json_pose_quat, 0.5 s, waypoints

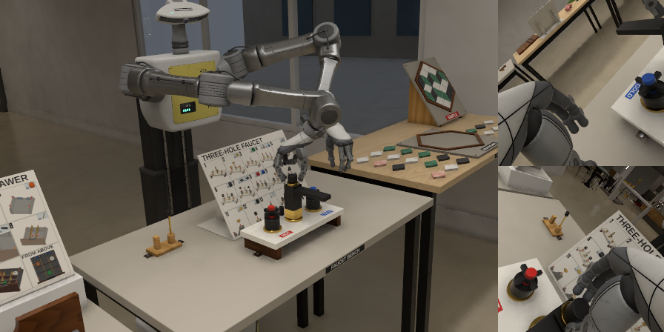R 660 -40 205, -1 1 -100, -85 -52 0, 37, tips 14 24 134, 26 78 136, 6 77 136, -11 43 71. L 640 214 172, 0 0 -100, -97 26 0, 46, tips 14 -20 134, 26 -82 136, 7 -82 135, -11 -44 71. Base. Camera 1692 -1121 717, -72 63 -30, 67 74 -6
{"right": {"position": [0.660, -0.040, 0.205], "rotation": [0.000, -0.872, 0.489, 0.004], "gripper": 0.037, "thumb": [0.014, 0.024, 0.134], "index": [0.026, 0.078, 0.136], "middle": [0.006, 0.077, 0.136], "ring": [-0.011, 0.043, 0.071]}, "left": {"position": [0.640, 0.214, 0.172], "rotation": [0.002, 0.609, -0.793, 0.001], "gripper": 0.046, "thumb": [0.014, -0.020, 0.134], "index": [0.026, -0.082, 0.136], "middle": [0.007, -0.082, 0.135], "ring": [-0.011, -0.044, 0.071]}, "base": [0.000, 0.000, 0.000]}

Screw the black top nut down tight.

{"right": {"position": [0.660, -0.039, 0.205], "rotation": [-0.001, -0.872, 0.490, 0.003], "gripper": 0.027, "thumb": [0.015, 0.028, 0.134], "index": [0.026, 0.071, 0.136], "middle": [0.007, 0.070, 0.136], "ring": [-0.011, 0.044, 0.071]}, "left": {"position": [0.640, 0.215, 0.172], "gripper": 0.047, "thumb": [0.014, -0.019, 0.134], "middle": [0.006, -0.082, 0.135]}}
